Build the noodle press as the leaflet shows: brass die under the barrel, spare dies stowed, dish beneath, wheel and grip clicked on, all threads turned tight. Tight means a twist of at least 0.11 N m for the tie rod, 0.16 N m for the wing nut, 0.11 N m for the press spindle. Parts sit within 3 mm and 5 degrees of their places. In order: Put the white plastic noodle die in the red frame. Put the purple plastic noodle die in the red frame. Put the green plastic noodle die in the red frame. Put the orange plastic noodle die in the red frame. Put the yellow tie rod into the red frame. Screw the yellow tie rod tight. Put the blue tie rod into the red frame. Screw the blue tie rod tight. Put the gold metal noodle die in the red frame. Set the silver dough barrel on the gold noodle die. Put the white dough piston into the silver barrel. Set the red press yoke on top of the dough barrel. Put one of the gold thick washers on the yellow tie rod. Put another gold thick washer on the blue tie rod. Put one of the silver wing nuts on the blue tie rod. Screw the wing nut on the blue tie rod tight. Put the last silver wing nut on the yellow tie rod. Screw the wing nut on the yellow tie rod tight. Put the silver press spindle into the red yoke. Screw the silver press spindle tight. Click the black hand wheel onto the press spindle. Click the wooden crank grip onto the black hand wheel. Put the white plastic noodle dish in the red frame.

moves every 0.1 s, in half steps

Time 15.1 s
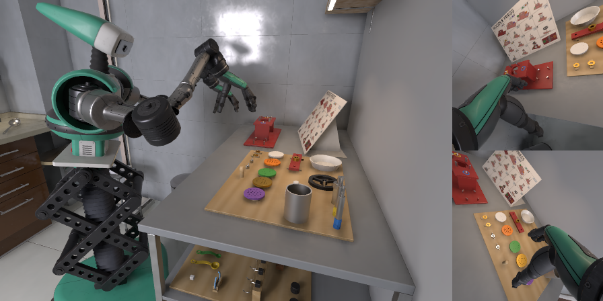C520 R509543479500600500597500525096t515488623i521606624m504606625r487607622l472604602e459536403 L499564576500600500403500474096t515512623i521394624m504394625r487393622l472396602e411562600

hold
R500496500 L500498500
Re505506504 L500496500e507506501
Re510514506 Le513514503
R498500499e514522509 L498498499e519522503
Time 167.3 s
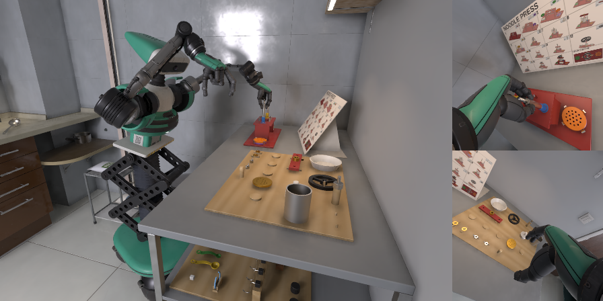C520 R493528476505600499595495471079t515500624i524593626m507594625r490540566l479539560e419535439 L550562593499600500405499469007t517465624i523442625m506444625r491460560l479460554e483518659

L500500500498624499500t499482493m500509496r500499497l500499498
L500500500498618499500e469548550
L500500500498612499500
L500500500499610502500r499499499l500499499
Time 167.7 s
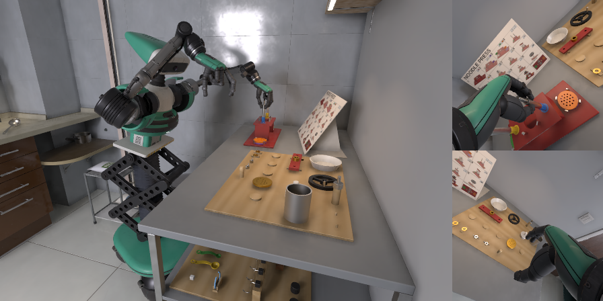C520 R493528476505600498595495471079t515500624i524593626m507594625r490540566l479539560e419535439 L550562593500600501414500550007t516465624i524442625m506443625r491459557l479459552e477529670

L500500500499610502500
L500500500500612500500
L497500500500616500500r500498499
L498500499500610500500
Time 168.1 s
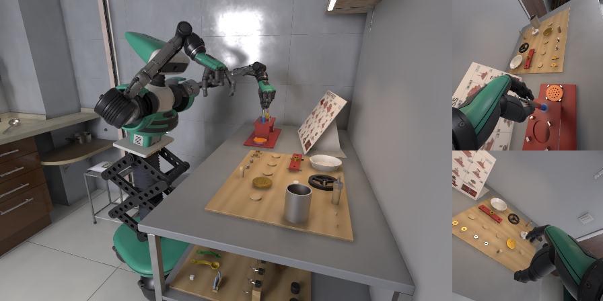C520 R493528476505600498595495471079t515500624i524593626m507594625r490540566l479539560e419535439 L551562593500600501475499597007t516465624i524442625m506443625r490458556l478458551e483531666

L498500499499592502500
L497500500500564500500
L497500500500532500500
L497500500500510500500
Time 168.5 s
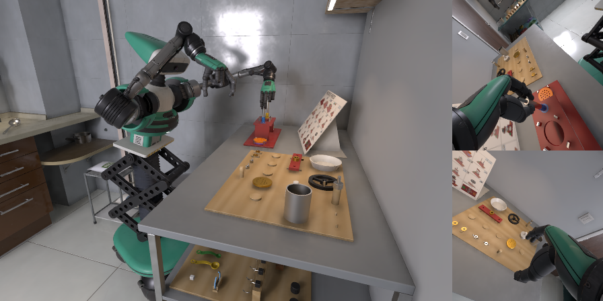C520 R493528476505600498595495471079t515500624i524593626m507594625r490540566l479539560e419535439 L551562593500600500523500597007t516465624i524443625m506444625r490457556l478458551e490532657

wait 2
Lt500488496i499505498m500505497
Lt500498500i500501500m500501500
L497498500t500501500i500499500m500499500
Lt500501500i500498500m500498500
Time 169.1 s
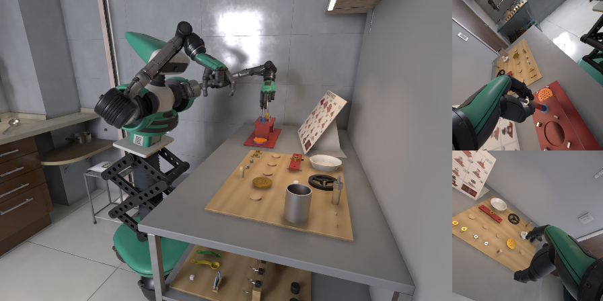C520 R493528476505600498595495471079t515500624i524593626m507594625r490540566l479539560e419535439 L551562593500600499524501597010t516467624i524442625m506443625r490457556l478458551e490532657

Lt500501500i500498500m500498500
Lt500502500i500497500m500498500
Lt500506500i500493500m500492500r500502502l500501502
Lm500492500r500501504
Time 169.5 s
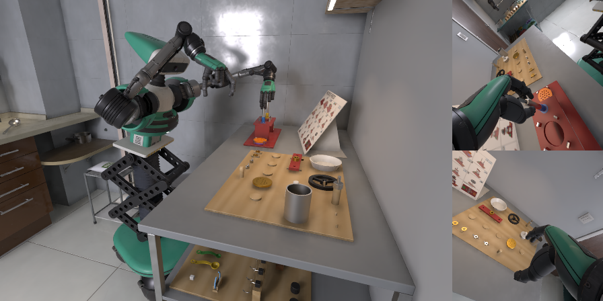C520 R493528476505600498595495471079t515500624i524593626m507594625r490540566l479539560e419535439 L550561593500600500524500597017t516470624i524438625m506438625r490458556l478458552e490532657

Lt500503500m500495500r500503505l501502505
Lr500501506l500501504
L500500500500490500500l500500503
L500500500500468500500r500499503l500500502
